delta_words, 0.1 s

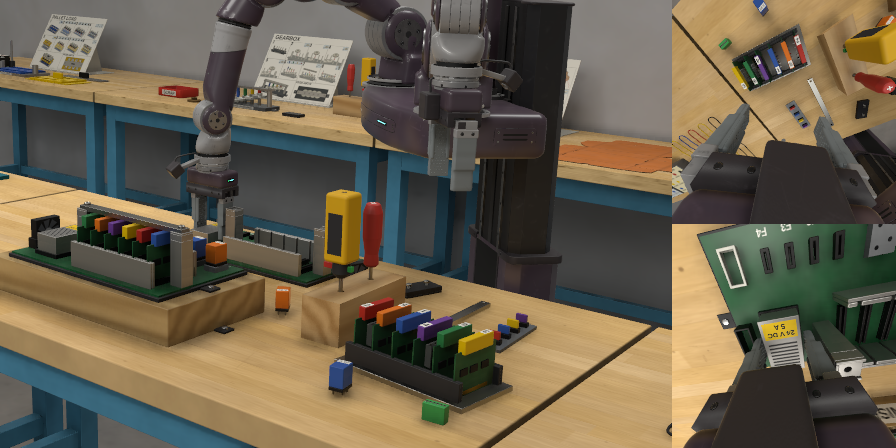R -224 513 1963, 1 100 1, 81 0 -59, 54. L 169 274 1407, 0 100 0, -21 0 98, 94. Base. Camera 1415, 1 24 97, 100 -4 0

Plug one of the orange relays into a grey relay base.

R away 1 L right 4 down 4 away 29 tipaway 0 B500500500
